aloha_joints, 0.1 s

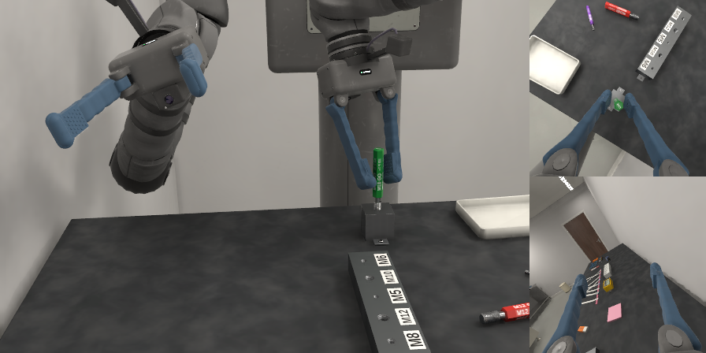R joints 20 21 -13 129 16 -73 -113, 637 -242 271, 100 0 -7, -2 -94 -34, 124. L joints 98 6 -104 129 -143 118 113, 348 11 90, 35 21 -91, 50 -87 0, 25. Camera 1231 -57 421, -93 -9 -35, -8 100 -4
[1.703, 0.100, -1.821, 2.244, -2.504, 2.068, 1.973, 0.20, 0.350, 0.371, -0.227, 2.257, 0.284, -1.269, -1.979, 1.00]

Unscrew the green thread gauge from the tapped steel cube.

[1.762, 0.244, -1.895, 2.424, -2.572, 1.753, 1.574, 0.20, 0.351, 0.370, -0.227, 2.257, 0.283, -1.270, -1.979, 1.00]
